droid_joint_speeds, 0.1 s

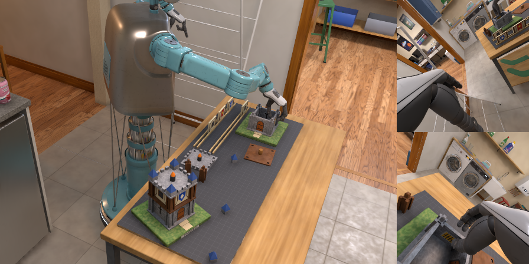R joints 85 49 -96 99 44 -85 105, 545 -319 110, 0 1 -100, 68 -73 0, 28, tips 15 25 124, 24 68 125, 6 68 125. L joints -26 51 60 141 85 -91 -4, 289 392 234, 0 0 -100, -92 39 0, 64, tips 15 8 124, 15 -100 126, 6 -43 74. Torso joints 337. Base. Camera -339 -1626 1059, 30 76 -57, 94 -32 7

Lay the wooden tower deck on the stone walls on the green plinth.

[0.11, 0.60, 0.09, 0.57, 0.05, -0.02, -0.23, 0.71, 0.000, 0.000, 0.000, 0.000, 0.000, 0.000, 0.000, 0.000, 0.000, 0.00, 0.01, -0.01, -0.01, -0.01, 0.01, -0.01, 0.33, 0.000, 0.000, 0.000, 0.000, 0.000, 0.000, 0.000, 0.000, 0.000, 0.000, 0.000, 0.000, 0.00]
